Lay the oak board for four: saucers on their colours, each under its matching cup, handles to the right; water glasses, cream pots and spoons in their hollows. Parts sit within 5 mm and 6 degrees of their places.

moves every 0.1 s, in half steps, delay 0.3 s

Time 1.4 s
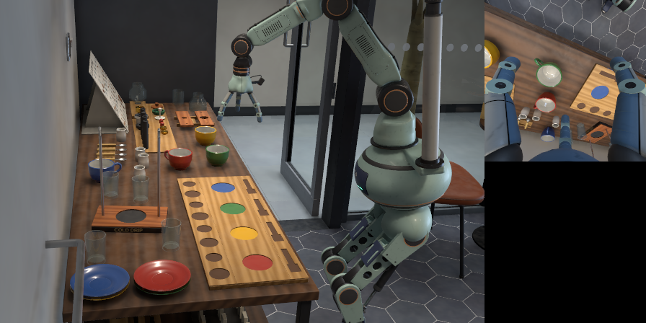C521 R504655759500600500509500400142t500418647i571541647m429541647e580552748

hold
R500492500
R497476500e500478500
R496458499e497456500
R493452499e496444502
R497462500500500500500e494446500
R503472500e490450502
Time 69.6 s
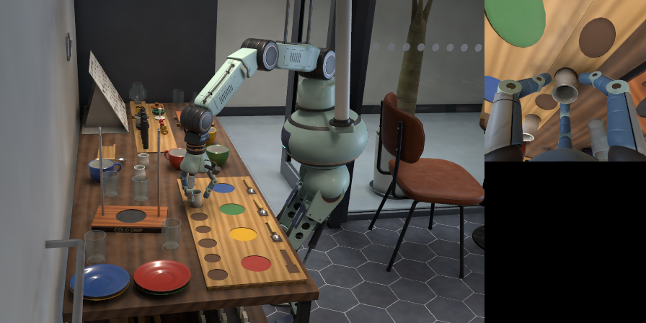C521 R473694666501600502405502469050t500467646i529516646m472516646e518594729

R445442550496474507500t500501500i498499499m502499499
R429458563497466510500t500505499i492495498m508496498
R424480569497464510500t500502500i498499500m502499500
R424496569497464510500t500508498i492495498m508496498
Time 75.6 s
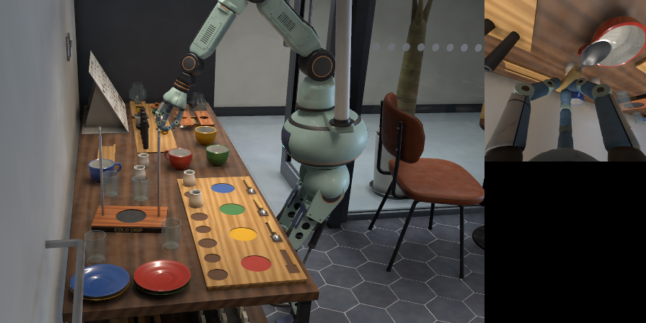C521 R434671761461590481521489403010t500483647i510506645m492506645e511547787

B500503500
B499505500
B499506500
B499507500
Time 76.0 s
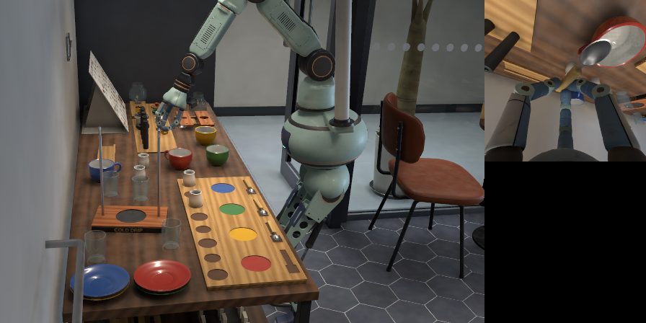C521 R434671761461590481521489403010t500483647i510506645m492506645e511547786

B498509500
B498511500
B498513500
B498515500
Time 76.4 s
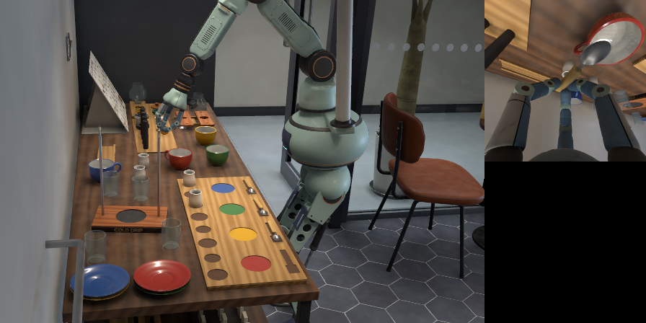C521 R435671758461590481521489403010t500483647i510506645m492506645e511547783

B498516500
B497517501
B497519501
B497521500
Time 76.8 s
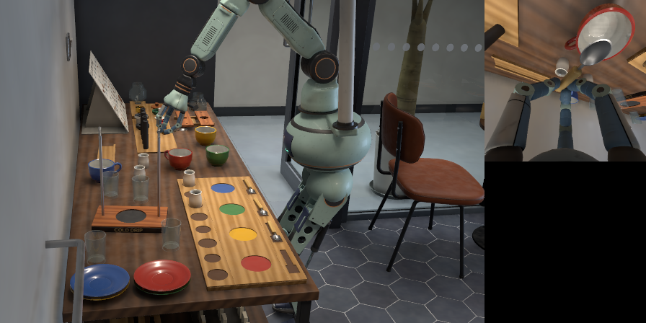C521 R437671751461590481521489403010t500483647i510506645m492506645e513547777

B497523500
B496524500
B496525500
B496526500
